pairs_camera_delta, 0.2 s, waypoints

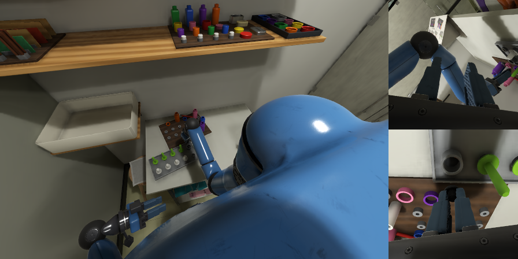R -52 70 895, -18 43 88, -75 53 -41, 12. L -139 310 540, 83 -12 55, -56 -22 80, 36. Base. Head -38 52. Camera 1638, 0 -61 -79

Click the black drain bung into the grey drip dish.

R: position x=+40 y=+73 z=-37 rotation rx=-0.2 ry=+0.4 rz=-0.4 grip=-12 | L: position x=+1 y=+0 z=+1 | base forward=+0 left=+0 turn_left=+0.0
